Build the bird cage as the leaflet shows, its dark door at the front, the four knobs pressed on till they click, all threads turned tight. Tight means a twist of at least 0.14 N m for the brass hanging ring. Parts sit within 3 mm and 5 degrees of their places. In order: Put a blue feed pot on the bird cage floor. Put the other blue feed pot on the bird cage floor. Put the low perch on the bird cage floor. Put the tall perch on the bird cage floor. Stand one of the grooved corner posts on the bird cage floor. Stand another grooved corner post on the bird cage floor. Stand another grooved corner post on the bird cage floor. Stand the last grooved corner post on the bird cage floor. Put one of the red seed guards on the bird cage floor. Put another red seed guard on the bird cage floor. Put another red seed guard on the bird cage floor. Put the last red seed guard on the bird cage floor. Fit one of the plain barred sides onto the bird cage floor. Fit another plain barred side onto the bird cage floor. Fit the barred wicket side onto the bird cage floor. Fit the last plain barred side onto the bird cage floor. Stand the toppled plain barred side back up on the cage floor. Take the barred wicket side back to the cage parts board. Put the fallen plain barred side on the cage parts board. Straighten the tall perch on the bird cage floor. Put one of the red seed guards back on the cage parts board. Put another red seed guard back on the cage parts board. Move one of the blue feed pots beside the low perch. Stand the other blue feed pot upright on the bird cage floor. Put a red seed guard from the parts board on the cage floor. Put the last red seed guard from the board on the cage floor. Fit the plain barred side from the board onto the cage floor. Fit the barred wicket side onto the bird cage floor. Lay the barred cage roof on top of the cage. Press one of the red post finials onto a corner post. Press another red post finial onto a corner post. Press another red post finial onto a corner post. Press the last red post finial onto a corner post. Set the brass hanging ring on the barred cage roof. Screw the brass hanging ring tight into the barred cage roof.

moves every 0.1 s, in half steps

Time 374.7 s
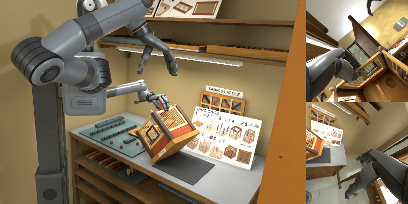C517 R503538470500600500598500521096t517487622i529606623m506607625r482607621e431524397 L523616592555563446461577551001t517463622i524445625m506446624r487465562e404604614

L534496468512500511500
L534498468512500511500
L534498468513498512500
L533500469513498512500e533474532
L533502469512500511500e537476530
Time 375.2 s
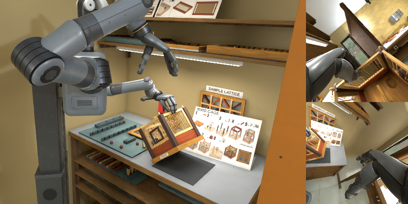C517 R503538469500600500598500521096t517487622i529606623m506607625r482607621e431524397 L533615583547575454453566559001t517462622i524444625m506446624r487465562e413599622

L533504469510500513500
L533506469510498513500
L531506471512498511500
L531508471512500511500
L531510471512500511500
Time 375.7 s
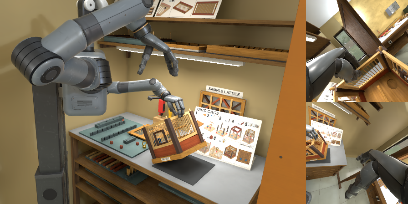C517 R503538469500600500598500521096t517487622i529606623m506607625r482607621e431524397 L542617574538584462447554565001t517462622i524444625m506446624r487465562e425594627

L531512471513500512500
L531512471513500512500
L531514471512500511500
L530516470512498511500
L529518471512498511500
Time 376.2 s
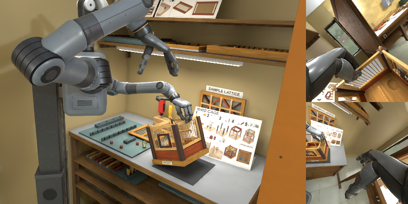C517 R503538469500600500598500521096t517487622i529606623m506607625r482607621e431524397 L551622565528592472441540571001t517462622i524444625m506446624r487465562e440593625

L527518473512500511500
L527518470512500511500
L525520473512500511500
L522520477510500510500
L519516482508500509500
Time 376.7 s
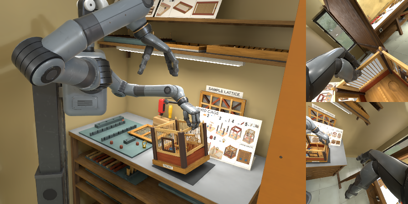C517 R503538469500600500598500521096t517487622i529606623m506607625r482607621e431524397 L559627558518597482438526574001t517462622i524444625m506445624r487465562e454593620

L512512487507500508500
L511512488507500508500
L511514488508500506500
L511514488506500505500
L510512490505500506500
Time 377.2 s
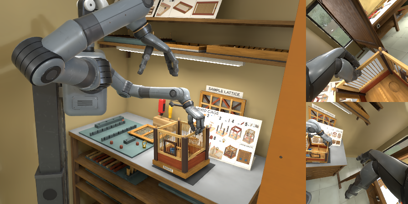C517 R503538469500600500598500521096t517487622i529606623m506607625r482607621e431524397 L563632553512599488437517576001t517461622i524443625m506445624r487465562e462593615

L510512490507500508500
L510514490507500508500
L511514488505500506500
L510512490506498505500
L510510487506500505500
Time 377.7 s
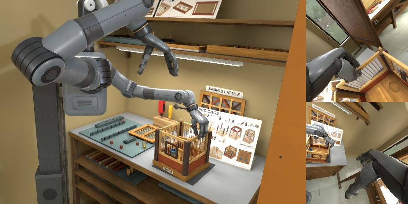C517 R503538469500600500598500521096t517487622i529606623m506607625r482607621e431524397 L566636550506600494436508576001t517462622i524444625m506445624r487465562e468592610

L511510488
L509506492502500501500
hold
hold
L498498499
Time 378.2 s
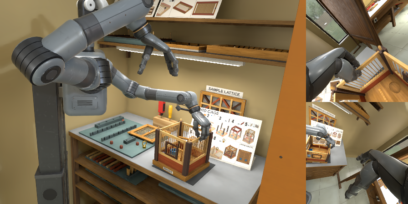C517 R503538470500600500598500522096t517487622i529606623m506607625r482607621e431524397 L568637549504600496436506576001t517462622i524444625m506445624r487465562e471591607

hold
hold
hold
L498500503
L494500505
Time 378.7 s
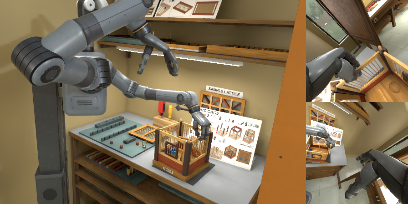C517 R503538469500600500598500521096t517487622i529606623m506607625r482607621e431524397 L568637549504600496436506576001t517462622i524444625m506445624r487465562e471591608

hold
L498500503
hold
L500500500
Lt503479491i499514495m500511495
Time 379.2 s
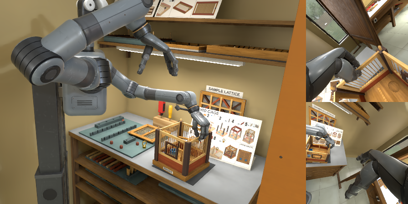C517 R503538470500600500598500521096t517487622i529606623m506607625r482607621e431524397 L567637549504600496436506576001t517462622i524444625m506445624r487465562e470591608

Lt501493497i500505498m500504498
Lt500501500i500499500m500499500
Lt500501500i500499500
Lt500501500i500498500m500498500
Lt500501500i500498500m500498500
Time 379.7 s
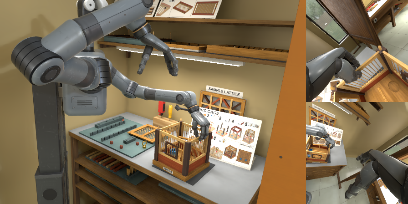C517 R503538470500600500598500521096t517487622i529606623m506607625r482607621e431524397 L567637550504600496436506576006t517464622i525441625m506443624r487465562e470591608

Lt500505500i501493500m500493500r500499501
Lt500507501r500497503
Lt500505501i500496500r500497503
Lr500497503
L500496500r500498502
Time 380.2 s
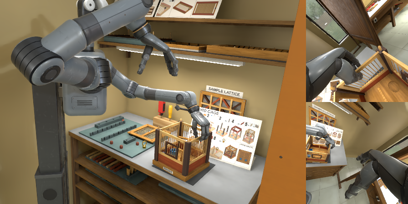C517 R503538470500600500598500521096t517487622i529606623m506607625r482607621e431524397 L567637549504600496436506576018t517471623i525435625m506436624r487461566e470591608

L500480500
L499460502
L494450501498494499500r500499500
L492450501497488498500
L483470502494480495500
